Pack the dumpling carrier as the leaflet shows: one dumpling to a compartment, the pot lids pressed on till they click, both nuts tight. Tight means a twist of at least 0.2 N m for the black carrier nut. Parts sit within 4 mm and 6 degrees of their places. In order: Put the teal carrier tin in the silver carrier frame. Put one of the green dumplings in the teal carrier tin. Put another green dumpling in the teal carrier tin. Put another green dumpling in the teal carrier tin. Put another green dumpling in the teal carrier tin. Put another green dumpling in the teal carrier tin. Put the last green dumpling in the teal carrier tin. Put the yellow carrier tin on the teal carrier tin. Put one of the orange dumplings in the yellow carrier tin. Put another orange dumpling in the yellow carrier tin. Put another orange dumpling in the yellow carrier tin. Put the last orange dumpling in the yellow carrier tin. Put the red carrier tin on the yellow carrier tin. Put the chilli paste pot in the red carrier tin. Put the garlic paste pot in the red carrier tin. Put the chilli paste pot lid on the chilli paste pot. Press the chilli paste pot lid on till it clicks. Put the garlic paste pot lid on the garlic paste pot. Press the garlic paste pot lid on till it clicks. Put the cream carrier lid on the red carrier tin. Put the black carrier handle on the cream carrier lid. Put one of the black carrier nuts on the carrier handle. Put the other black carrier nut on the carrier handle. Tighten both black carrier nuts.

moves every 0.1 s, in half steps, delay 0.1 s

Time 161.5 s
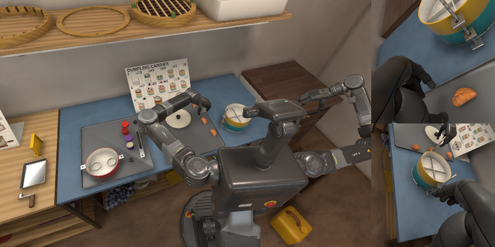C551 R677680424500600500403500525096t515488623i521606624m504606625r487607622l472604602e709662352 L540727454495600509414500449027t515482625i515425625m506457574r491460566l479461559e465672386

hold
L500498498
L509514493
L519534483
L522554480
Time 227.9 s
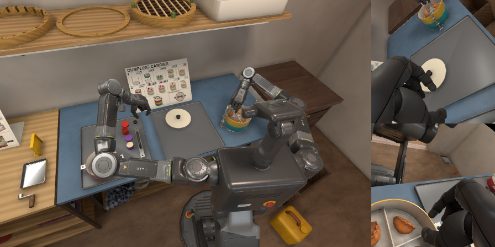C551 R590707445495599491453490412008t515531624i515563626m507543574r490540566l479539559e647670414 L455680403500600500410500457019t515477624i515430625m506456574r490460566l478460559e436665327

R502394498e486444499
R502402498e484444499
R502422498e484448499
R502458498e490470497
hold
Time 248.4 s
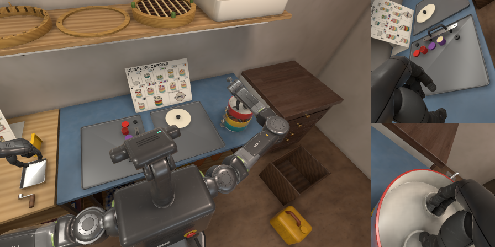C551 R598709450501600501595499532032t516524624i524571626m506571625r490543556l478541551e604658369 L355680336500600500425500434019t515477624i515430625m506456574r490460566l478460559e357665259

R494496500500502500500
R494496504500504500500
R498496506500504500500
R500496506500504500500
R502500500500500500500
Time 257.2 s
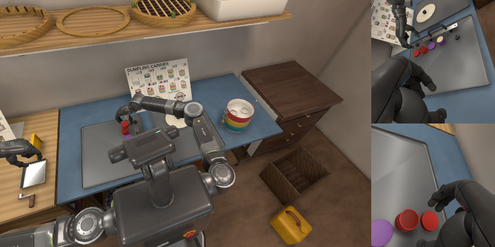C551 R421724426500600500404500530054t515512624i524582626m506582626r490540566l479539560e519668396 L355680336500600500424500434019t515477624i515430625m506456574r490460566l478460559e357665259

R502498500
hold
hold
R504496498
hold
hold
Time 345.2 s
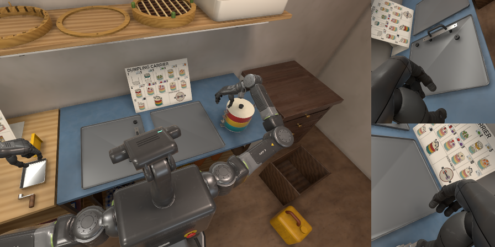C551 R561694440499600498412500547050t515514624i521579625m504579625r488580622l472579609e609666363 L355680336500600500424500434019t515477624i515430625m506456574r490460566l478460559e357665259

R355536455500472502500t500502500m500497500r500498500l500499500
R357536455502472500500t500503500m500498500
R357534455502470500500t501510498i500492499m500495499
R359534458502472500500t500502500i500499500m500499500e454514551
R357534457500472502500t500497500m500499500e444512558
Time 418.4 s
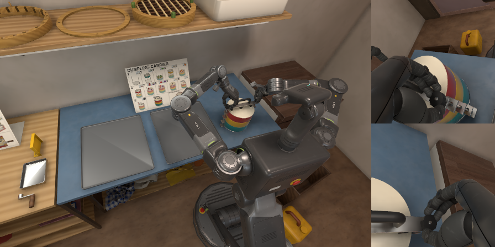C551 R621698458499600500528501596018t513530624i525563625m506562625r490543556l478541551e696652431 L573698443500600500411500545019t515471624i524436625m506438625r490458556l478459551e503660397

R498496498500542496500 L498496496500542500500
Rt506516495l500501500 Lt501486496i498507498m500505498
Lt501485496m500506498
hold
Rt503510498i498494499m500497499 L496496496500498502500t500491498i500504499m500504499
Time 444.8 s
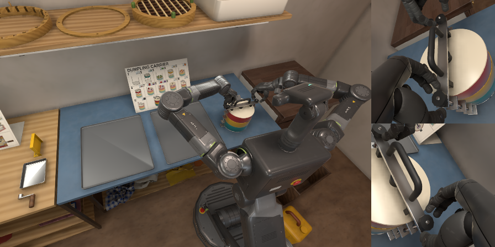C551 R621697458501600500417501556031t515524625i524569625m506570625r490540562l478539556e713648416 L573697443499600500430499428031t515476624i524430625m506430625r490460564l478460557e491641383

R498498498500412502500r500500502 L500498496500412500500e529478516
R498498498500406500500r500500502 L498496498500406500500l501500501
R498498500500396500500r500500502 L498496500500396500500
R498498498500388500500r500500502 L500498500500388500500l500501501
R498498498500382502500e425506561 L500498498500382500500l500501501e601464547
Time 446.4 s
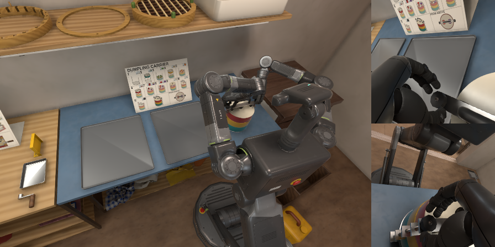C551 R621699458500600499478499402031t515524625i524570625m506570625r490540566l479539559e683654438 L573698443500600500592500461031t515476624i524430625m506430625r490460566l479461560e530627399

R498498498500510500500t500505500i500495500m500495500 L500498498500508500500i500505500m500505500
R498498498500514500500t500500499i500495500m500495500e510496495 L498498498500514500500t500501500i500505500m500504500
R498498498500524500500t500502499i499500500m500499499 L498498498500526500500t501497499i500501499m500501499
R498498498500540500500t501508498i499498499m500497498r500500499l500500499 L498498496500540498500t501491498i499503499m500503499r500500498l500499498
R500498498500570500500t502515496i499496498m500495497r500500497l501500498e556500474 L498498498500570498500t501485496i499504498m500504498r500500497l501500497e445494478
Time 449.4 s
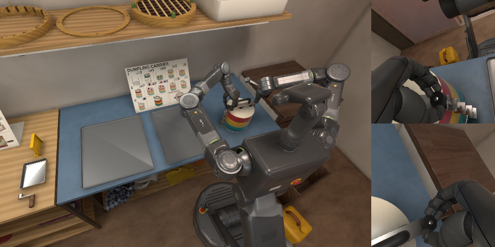C551 R621699458500600501553499585018t513530624i524563625m506563625r490542556l478542551e683630430 L574699443501600499427501568018t514471624i524437625m506438625r490458556l478459551e512661403

Rr500501500 Li499506498
Rt502507498i499497499m500497499 L496498496502496502500t501493498i500503499m500503499
R500496498500496500500t500499500i500501500m500501500r500499500 L496496496502492502500t500501500i500499500m500499500
R500490498500484500500r500499500 L494490496502482502500
R500486496500466500500t500499500i500502500m500502500 L494486496502466502500t500501500i500498500m500498500
R500486496500434500500t500499500i500502500m500502500 L494488496502434502500t501501500i500498500m500498500
R500492496500404500500t500498500i500504500m500504500e595532461 L496494498500402502500t500503500i500496500m500497500e421488450
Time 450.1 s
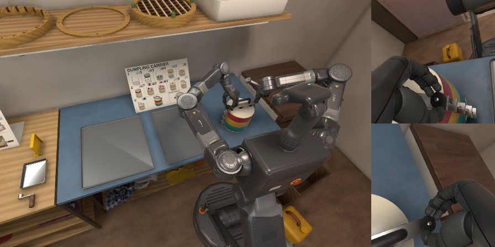C551 R621698458500600500544500590023t513527624i524564625m506565625r490542556l478542550e686631429 L573698443500600500420500560023t514473624i524436625m506436625r490458556l478459551e509660401

R500498498500386500500t500497500m500504500r500499502l500499501e610546450 L498496498500384500500t500503500m500497500
R500500498500382500500t501497500i500503500r500499506l500499503 L498496500502382500500m500498499
R500498498500388502500r500500505l501498506 L498498498502388498500m500498499r500500501e442446442
R500498498500398502500t501499500m501501500r500499503l501500504 L500498498502398498500i500499500m500498500r500502503l500501504
R500498498500404502500t501500500i500501500r500500502l500500502 L498498498502404498500t501500500r500502506l500501503e483422461
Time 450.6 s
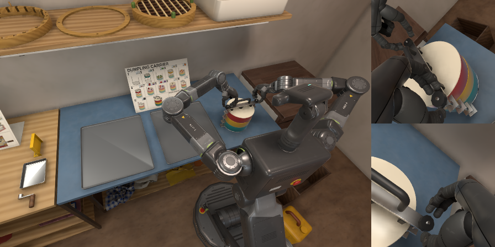C551 R621697458501600500459501591030t514524624i524569625m506569625r490541561l478540554e708641419 L573697443499600500403499476029t514476624i524432625m506432624r490458556l478459551e492653388

R500498498500410502500r500500502l500500502 L498498498502412498500i500499500r500501504l501503504
R498496500500414502500r500500502 L498496498500414498500l501502503
R498498498500414502500r500500502e497536514 L500498496500414498500r500500502l501501503
R498498498500412502500r500500502l500500502 L500498498500410500500e529478518
R500500498500408500500r500500502 L500498498500406500500r500500502l500500502
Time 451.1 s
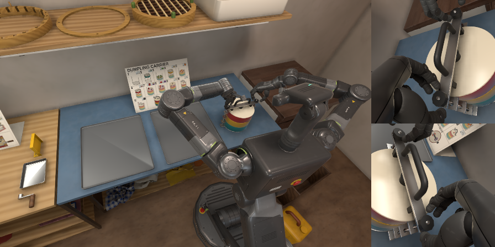C551 R621697458501600500407501537031t515524624i524570625m507570625r490541564l478540557e713649416 L573697443500600500447499415030t515476624i524431625m506431625r490460562l479461557e492637382

R498498498502396500500 L500498498500396500500r500500502
R496500498502386500500 L498496498500388500500r500500502
R498498498500380502500l501499501 L500498498500382500500r500500502l500499501
R498498498500380500500e413502562 L500498498500380502500e609470548
R498498498500382500500 L498498498500380502500e609476542
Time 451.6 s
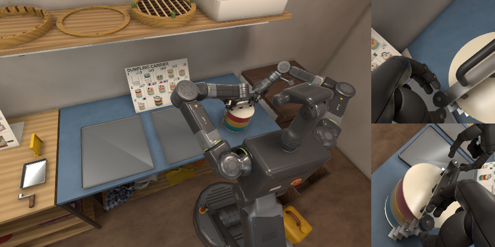C551 R621697458500600500412500452031t515524624i524570625m507570625r490541566l478539559e702654427 L573697443501600500531499405030t515476624i524431625m506431625r490460565l478461559e507632392

R496500496500388498500 L498498496500386502500e604482534
R496504496500412498500 L500504494500410502500
R496510496502442498500 L500510494498442502500
R498508496502472498500 L500510496498472500500
hold
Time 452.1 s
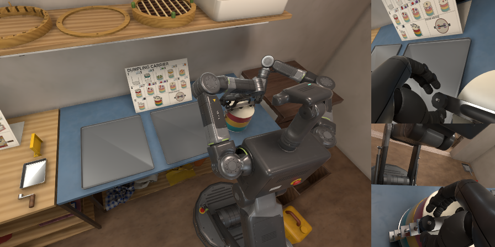C551 R621698458499600499474499403031t515524624i524570625m507570625r490541566l479539560e684654437 L573698443500600500590500457030t515476624i524431625m506431625r490460566l478461560e528629400

hold
hold
R498498498500502500500t500505500i500495500m500495500 L498498498500502500500t500496500i500504500m500504500
R498498500500504500500i500491500 L498498498500504500500
R498498498500510500500t500505500i500496500m500495500 L498498498500508500500t500496500i500504500m500504500
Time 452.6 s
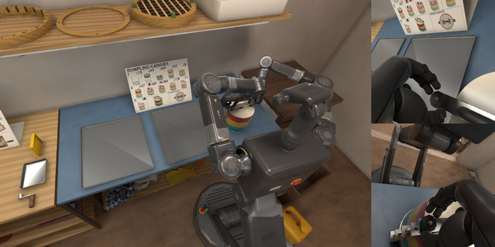C551 R621699458500600500478500403026t515526624i524567625m507567625r490541566l479539560e683654438 L573699443500600500592500461027t515474624i524433625m506433625r490460566l478461560e528630400

R498498498500514500500t500499500i500496500m500495500 L498498496500514500500t500501500i500504500m500504500
R500498496500524500500t500502500i500499500m500499500 L498498496500526500500i500504500m500504500
R498498498500540500500t501507498i499496499m500498499r500500499l500500499e531496486 L498498496500540500500i500504500m500504500
R500498498500570498500t502513497i499495499m499496498r500500497l501500497 L500498498500570498500t500494499i499501499m500501499e449492478
R500496498500598498500t502515496i499494498m499494497 L500498498500598498500t501488498i499503499m500502499r500500497l501500497
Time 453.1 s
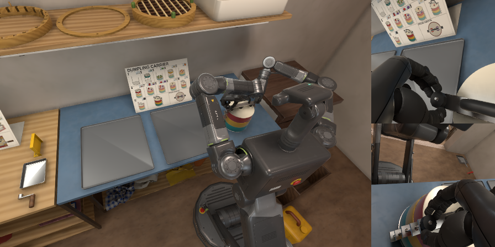C551 R621699458500600500457500410020t515528624i524563625m507564625r490541565l479539559e687654436 L573699443500600500581500442022t515475624i524437626m506438625r490460566l478461560e525629399

R500496498500618500500t501512497r500500497l501500497 L500496496500618498500t501485497i499505498m500504498
R498496498502622502500t501513497i499493498m500493498r500500497l501500497e591498438 L498496496500620500500i499507498m500505498r500500497e395522454
R498496498502620502500t502514496i499493498m500493498 L498496498502620500500t500487496m499506497r500500497l501500498
R498496498502616500500t502515496i499492498r500500497l500500498e567482441 L498498498502616500500t500488496i499508497l500500498e413530452
R498496498500606502500m500493497l500500498 L498498496500606498500r500500497l500500498e433524457
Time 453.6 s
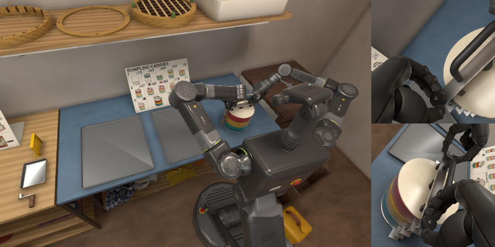C551 R621699458500600500401500484019t514529624i524562625m506564625r490540561l480539555e706653424 L573699443499600500498500400019t515470624i524436625m506437625r490460562l479461556e503632389

R498496498500596502500r500501497 L498496498500596498500r500500497l500500498
R500496498500588502500e518482475 L500496498500588498500
R498496498500586500500i498493498l500501499 L500496498500584498500i499509498r500499497l500499498
R498496498500586500500r499501498 L500496498500584498500e479576511
R498496498500586500500e479468511 L498496496500586500500
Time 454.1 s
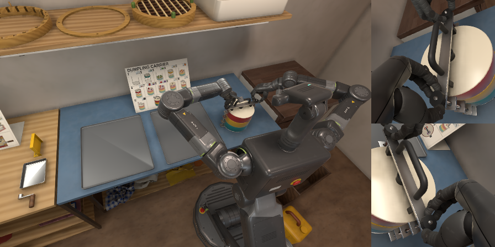C551 R621699458500600500419500559019t514529624i524562625m507563625r491541557l479539552e714649416 L573699443500600500428500431019t515470624i524436625m505437624r490459558l479460553e491641383

R498496498500590500500t503515495r499501499l500501499 L498496496500590500500r499499499l500499499
R498496498500596498500e447450534 L498496496500596500500
R498498498500604498500 L498496496500604500500
R498496498500614498500r500501499l500501499e406440551 L498496496500614500500r500498499l500499499
R498496498500620500500 L498496496500620500500
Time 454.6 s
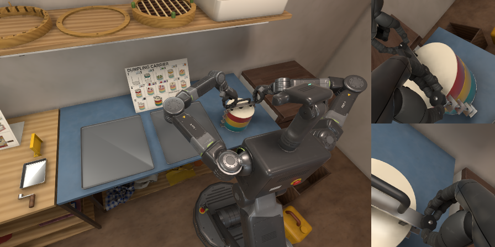C551 R621699458500600500486500599019t515529624i524562625m507563625r490542556l478541551e704639421 L573699443500600500400500504019t514470624i524436625m505437624r490458556l478459551e494657391

R498496498500620500500e384456548 L498496496500622500500
R498496496500592498500 L498496496500592500500t501489497i499507498
R498496496500548498500 L498496496500546500500t501493498i499505498m501504498
Lt501492498i499506498m501504499
Li499505498m500503499
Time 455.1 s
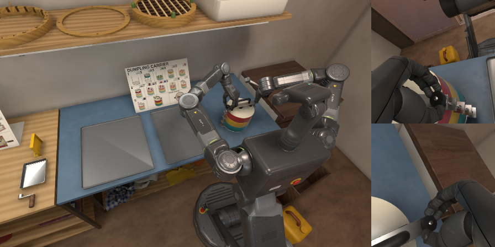C551 R621699458500600501554499584019t514529624i524562625m507563625r490543555l478542551e683631430 L573699443501600500426501568019t515471624i524436625m506438624r490457556l478458551e512661402

Lt501491498m500504499
Rt502510498i499495499m499496499 Lt501493499i499504499m500503499
R498496496500498500500t500502500i500499500m500499500 Lt500498500i500501500m500501500
R498496496500492500500t500499500i500501500m500501500 L496494496500492500500t500501500i500499500m500499500
R500490498500480500500t500499500i500501500m500501500 L496490496500480500500t500501500i500499500m500498500
R500486498500460500500t500498499i500502499m500502499 L496486496500460500500t500502500i500498500
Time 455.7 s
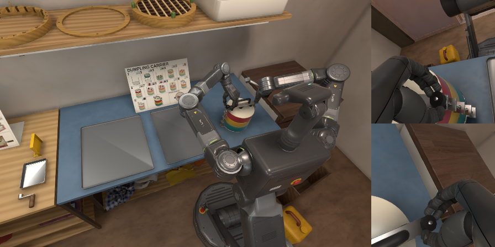C551 R621699458500600500551500586022t514527624i524563626m506565625r490543555l478542551e683631430 L573699443500600500424500565022t514473624i524435625m506436625r490457556l478458551e512661402

R500486498500428500500t500498500i500502500m500503500 L496488496502428502500t500502499i500497500m500498499e439486463
R500494496500400500500t500496500i500504500m500504500 L498494498502400500500t500503500i500497500m500498500e420482448
R500496498500384500500t500498500i500505500r500499502l500499501 L498496498500384500500t500502500m500498500
R500498498500384500500m500502500r500498506l501498505e598554447 L500498498500384498500
R500498498500392502500t501500500r500499504l501499504 L500498498500392498500t501500500i500499500m500498500r500501502l500501501e450442446
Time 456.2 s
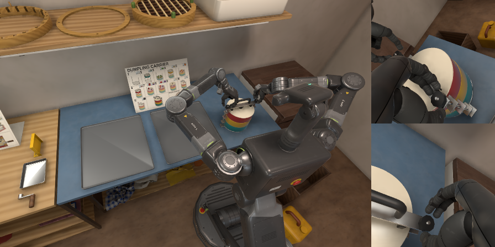C551 R621697458501600499481501598030t514524624i524568625m506569625r490542557l478541551e701637423 L573697443499600500400499499028t514476624i523432625m506433625r490457556l478458551e497657393

R500498498502400502500m500501500r500499507l501499506 L500498496502400498500t501500500m500498500r500502506l501502505
R500496498502406502500 L498496496502406498500i500499500m500498500r500501504l500501503e487422463
R500498500500412502500r500499505l500499504 L498498496502412498500r500502506l501502505
R498498500500414502500r500500502l500500502 L498498498500414498500t500501500r500501505l500500503
R498498500500412502500r500500501 L500498498500412498500e528452504
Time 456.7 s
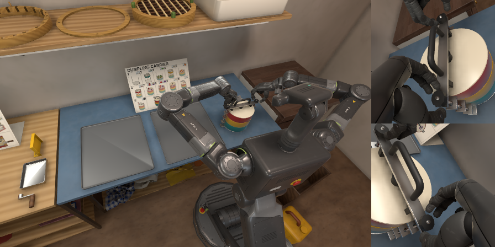C551 R621697458501600500416501554031t515523624i524570625m506570625r490540565l479539559e713647415 L573697443499600500432500427030t515476624i523431625m506431625r490459562l478460556e490642383

R498498498500410502500 L500498498500410500500r500500502l500500502e531478520
R498498498500406500500 L500498498500406500500r500500501
R498498498500394500500 L500498498500394500500
R498498498500386500500 L500498500500386500500l501500501
R498498498500382502500e423506561 L498498500500380500500e603466550
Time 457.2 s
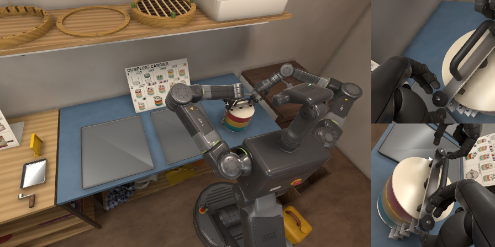C551 R621697458501600500403500477031t515524624i524570625m506570625r490540566l478539560e708651422 L573697443500600500506500400031t515476624i523431625m506430625r490460566l478460559e500634387

R498498498500380500500 L498498498500380502500
R498496498502380500500 L498498496500380502500l500501501e611476540
R496500496502392500500 L500500494498392502500
R496506496500418498500e432498531 L500506496498416500500e572498523
R496510496500448496500 L502510494498448500500
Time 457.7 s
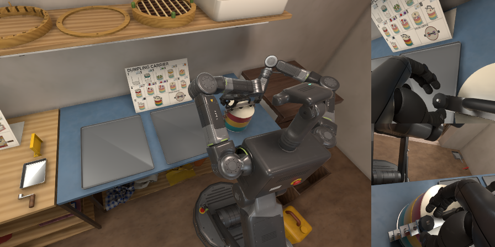C551 R621697458499600500463499407031t515524624i524570625m506570625r490540566l478539560e688652435 L573697443500600500585500447031t515476624i523431625m506430625r490460566l479461560e523628398

L500506496500476502500
R498500496
hold
R500498498500500500500
hold
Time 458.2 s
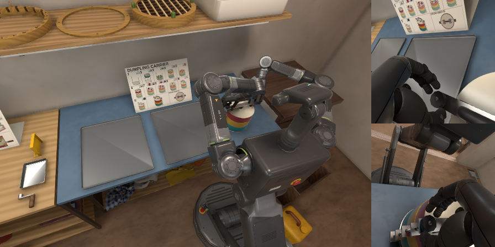C551 R621699458500600500478500402031t515524624i524570625m506570625r490540566l478539560e683652438 L573699443499600500592501462031t515476624i523431625m506430625r490460566l479461560e529629400

hold
R498498498502502500500t500501500i500499500m500498500 L498498498500502498500t500499500i500501500m500501500
R498498498502504500500t500507500i500495500m500495500 L498498498500504498500t500494500i500504500m500504500
R498498498500508500500t500510500 L498498496500510500500t500491500
R498498496500514500500t500504500i500495500m500495500 L498498496500514500500t500496500i500504500m500504500
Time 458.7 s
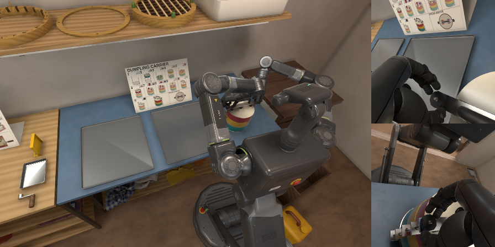C551 R621699458500600500477500403024t515527624i524567625m506567625r490540566l478539560e683652438 L573699443500600500592500460026t515473624i523433625m506433625r490460566l479461560e529629400

R498498496500526500500t500498500i500495500m500495500 L498498498500524500500t500502500i500504500m500504500
R498498496500540500500t501502500i499499500m500499500 L496498498500540500500i500504500m500504500
R500498498500570500500t502511498i499498499m500498499r500500499l500500499e556498474 L498498498500570500500t500498500i500499500m500499500
R500498498500600500500t502517496i499496499m500496498r500500497l501500497 L498498498500600498500t501491498i500502499m500501499r500500499l500499499
R500496496500616500500t502514496 L500498496500616498500t501485497i499505498m500504498r500500497l501500497e401508459
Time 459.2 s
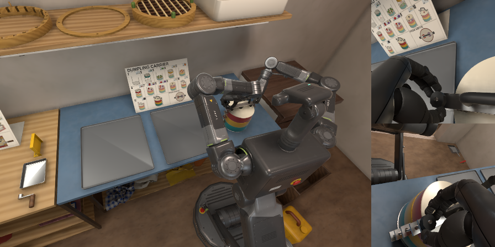C551 R621699458500600500443500418020t514529625i524564625m506564625r490540565l478539559e689653435 L573699443500600499571500429023t515473624i524436625m506436625r490460566l479461560e523628397

R498498496500622500500t502514496i499494498m499495497r500500497l501501497 L498498494502620500500t501484496i499507498m500506498l501500497
R498498496500620500500t503515496m499494497r500500497l501500498e581492436 L498496496502620500500i499507498m500506498r500500497l501499497
R498496496500616502500t504516495i499493497l500500498e565480441 L498498496500616498500t500486496i499509498m500507498r500500497l501499497e411536453
R498496496502606502500i499494498r500500497l500500498 L498498498500606498500m500508497e431528459
R496496496502594502500l500500498 L498496498500596498500t499487496r500500497l500500498
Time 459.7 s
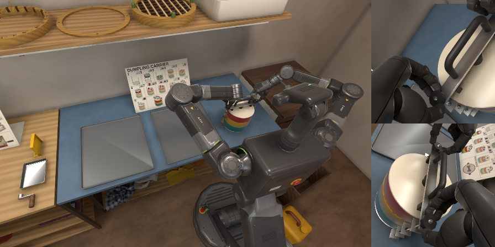C551 R621699458501600499400501503019t514530624i524564625m506563625r490540561l479540555e709651421 L573699443499600499479499402019t516469624i524436625m506436625r490460561l479460555e499633387

R496496496502588500500 L498496498500590498500l500500498
R496496498500586500500i499493498r500501498l500501498 L498498498500584498500r500499497l500500498
R496496498500586500500 L498496498500584498500e477578510
R496496498502586500500 L498496498500586498500r500499498l500499498
R496496498502590498500r500501498l500501499 L498498498500592498500
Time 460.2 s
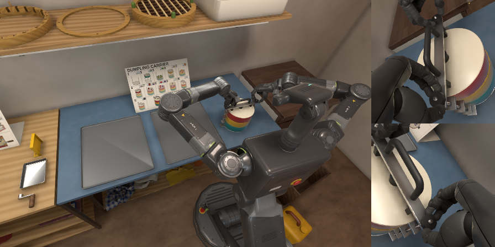C551 R621699458500600499429501570019t514530624i524564625m506564625r490541558l478541552e713646416 L573699443499600500419499442019t515470624i524437625m506437625r490459558l479460552e490645384

R496496498502598498500 L498498498500598500500
R496496498500608498500 L498498498500608500500t501486496r499499499l500499499e549546550
R496496500500616498500r499502499 L498498498500616500500
R496496500502622498500 L498496496502622500500e586518562
R496496500502620498500 L498496496500620500500
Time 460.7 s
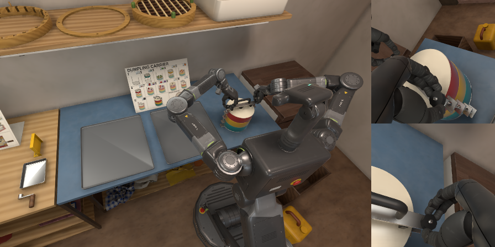C551 R621699458499600499508501600019t514530624i524564625m506564625r490543556l478541551e700638424 L573699443500600500403500526019t516470624i524437625m506437625r490458556l478458551e498659394

R498496498502586498500 L498496496500586500500
hold
R500494498500512496500
hold
R498496498
